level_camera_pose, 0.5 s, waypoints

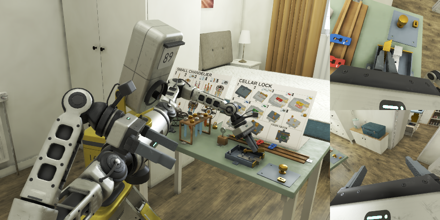R 11 281 514, 89 42 -17, -8 -22 -97, 110. L 409 606 1147, 49 75 -44, -66 0 -75, 7. Base. Camera 652, 0 34 94, 100 0 0
R503570379589542483492478403110 L602652537549575456434500425007 B500500500

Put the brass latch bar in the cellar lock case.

L602652536539585465433500425000
